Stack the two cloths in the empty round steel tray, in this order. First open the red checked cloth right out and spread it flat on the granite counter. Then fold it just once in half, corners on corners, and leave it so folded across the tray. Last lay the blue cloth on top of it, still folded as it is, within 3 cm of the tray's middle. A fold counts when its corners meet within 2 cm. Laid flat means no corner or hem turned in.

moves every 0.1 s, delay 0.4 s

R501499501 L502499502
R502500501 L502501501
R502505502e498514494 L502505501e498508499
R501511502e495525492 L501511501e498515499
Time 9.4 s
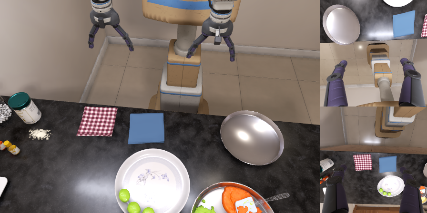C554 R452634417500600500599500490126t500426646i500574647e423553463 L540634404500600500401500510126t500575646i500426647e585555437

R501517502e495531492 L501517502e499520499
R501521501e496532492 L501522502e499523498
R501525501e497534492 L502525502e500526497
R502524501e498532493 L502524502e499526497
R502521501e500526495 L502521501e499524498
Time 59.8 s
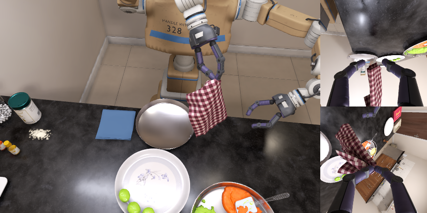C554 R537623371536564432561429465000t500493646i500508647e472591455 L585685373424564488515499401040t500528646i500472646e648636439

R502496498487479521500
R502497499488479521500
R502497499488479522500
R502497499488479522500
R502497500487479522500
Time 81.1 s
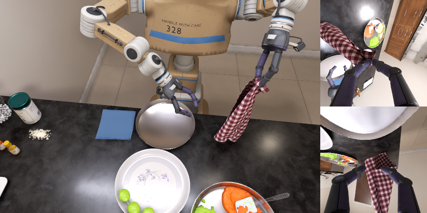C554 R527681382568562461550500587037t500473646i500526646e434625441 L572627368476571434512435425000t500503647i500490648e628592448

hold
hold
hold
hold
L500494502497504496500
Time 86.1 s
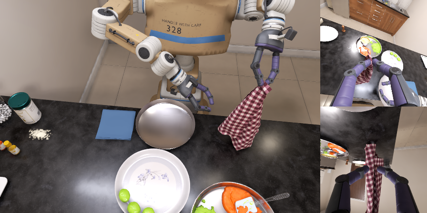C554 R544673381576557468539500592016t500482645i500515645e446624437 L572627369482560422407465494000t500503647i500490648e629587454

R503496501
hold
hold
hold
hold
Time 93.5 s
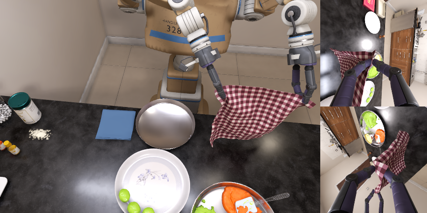C554 R543634363543559431523566571000t500497646i500511648e473596452 L601630355520572434502432426000t500503647i500490648e615587446

R499499502
hold
hold
hold
hold
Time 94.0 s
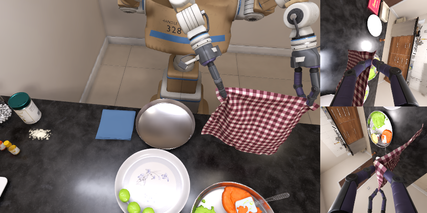C554 R542630360541555428521572567000t500497646i500511648e475595453 L603630354522573435512432428000t500503647i500490648e613587446

hold
hold
R498499502
hold
hold
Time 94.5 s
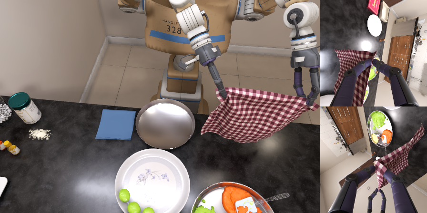C554 R542630360542555428521572567000t500497646i500511648e474595453 L603630354522573435512432428000t500503647i500490648e613587446

hold
hold
hold
R499499502
hold
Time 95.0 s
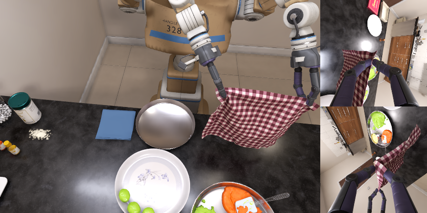C554 R542630360542555428521572567000t500497646i500511648e474595453 L603630354522573435512432428000t500503647i500490648e613587446

hold
hold
hold
hold
hold
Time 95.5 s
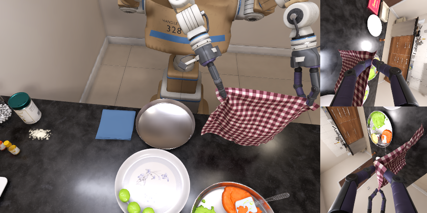C554 R542631360542555428521572567000t500497646i500511648e474595453 L603630354522573435512432428000t500503647i500490648e613587446

hold
hold
hold
hold
hold
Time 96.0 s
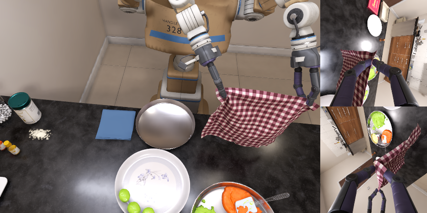C554 R542631360542555428521572567000t500497646i500511648e474595453 L603630354522573435512432428000t500503647i500490648e613587446

hold
hold
hold
hold
hold
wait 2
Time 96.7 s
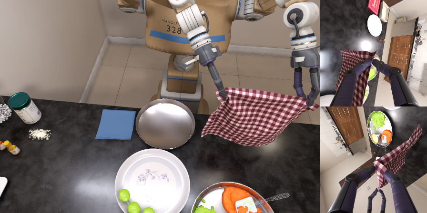C554 R542631360542555428521572566000t500497646i500511648e474595453 L603630354522573435512432428000t500503647i500490648e613587446

hold
hold
hold
hold
hold
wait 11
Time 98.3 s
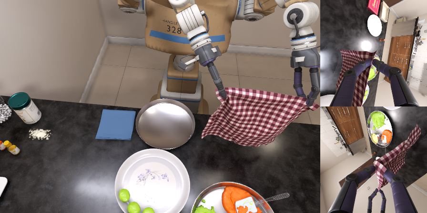C554 R542631360542555428521572567000t500497646i500511648e474595453 L603630354522573435512432428000t500503647i500490648e613587446

hold
hold
hold
hold
hold
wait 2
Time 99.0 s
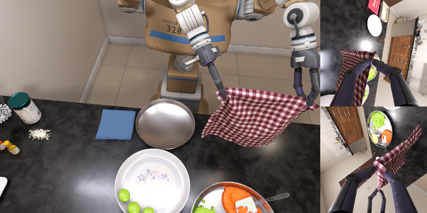C554 R542631360542555428521572567000t500497646i500511648e474595453 L603630354522573435512432428000t500503647i500490648e613587446

hold
hold
hold
hold
hold
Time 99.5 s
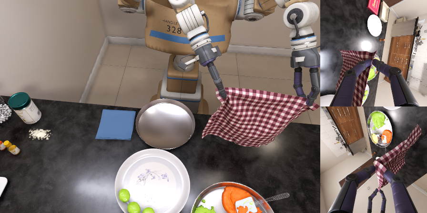C554 R542631360542555428521572567000t500497646i500511648e474595453 L603630354522573435512432428000t500503647i500490648e613587446

hold
hold
hold
hold
hold
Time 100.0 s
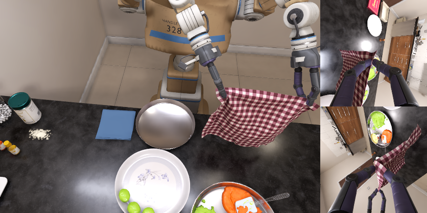C554 R542631360542555428521572567000t500497646i500511648e474595453 L603630354522573435512432428000t500503647i500490648e613587446

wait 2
R497502491495499500500 L499500492498500500500
R496506480490497501500 L498502480496500500500
R494510469485496501500 L497505468495501500500
R493511462481495501500 L497505461493501500500
R493512459480495502500e494539476 L495504457492501499500
R493512462480495502500e497545476 L497505460493500499500e474530474
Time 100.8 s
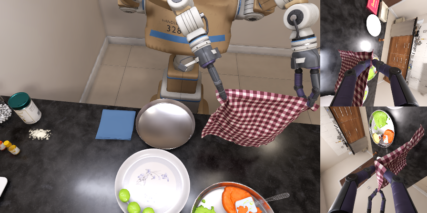C554 R542631358542552426520575563000t500497646i500511648e474596452 L603630351522571434512430429000t500503647i500491648e612588445

R493518467482496501500e500549480 L496509467493500499500e477533476
R495524475486498500500e504548485 L499517476e481530481
R497528489496501497500e505534490 L499524489501500500500
R499529502507503495500 L501530503506500500500
R500530512514505493500 L500533513509499500500
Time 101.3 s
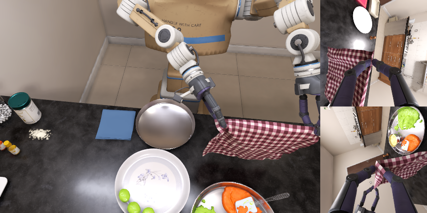C554 R540638337548528417513592538000t500498646i500511648e472612441 L601634330522564427510424436000t500503647i500490648e602598434

R501532517517506493500 L501534519512499500500
R500534520520506492500 L501537522514499499500
R501532522521506492500 L502537526514498497500
R502531525522506492500 L503535529513499497500
R503530527523505493500 L504534531512500498500
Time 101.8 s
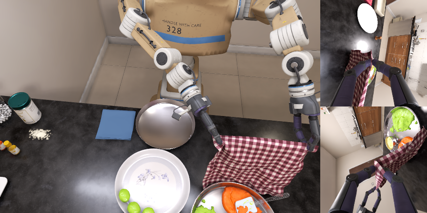C554 R540654334546530417521588543000t500498646i500511648e472625437 L602650328523571433511430430000t500503647i500490648e597608428

R502527528523505492500 L504532533512501499500
R502527530524505492500 L503531534511501499500e517501500
R501526530524506492500 L502530534510502499500e518501501
R501526530525506491500 L504530535510501498500e517504501
R502525531524505492500 L504528535509502499500
